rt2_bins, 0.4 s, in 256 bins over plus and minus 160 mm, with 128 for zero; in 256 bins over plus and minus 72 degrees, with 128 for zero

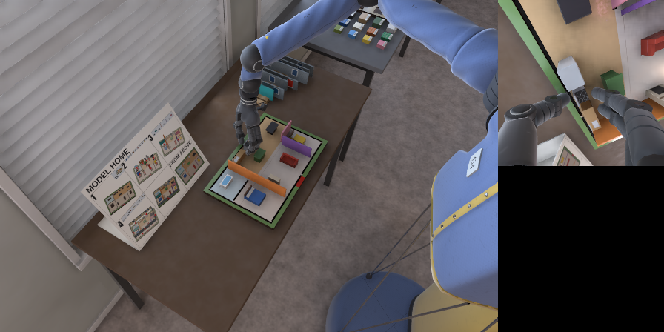R 777 -330 54, -2 29 -96, -74 64 21, 44, tips 0 -31 176, 15 28 178, -15 42 178. Base. Camera 526 592 1285, 14 -55 -82, -97 -26 1

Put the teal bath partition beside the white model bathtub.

0 128 128 130 128 128 128 188 128 128 128 128 128 128 128 128 128 128 128 128
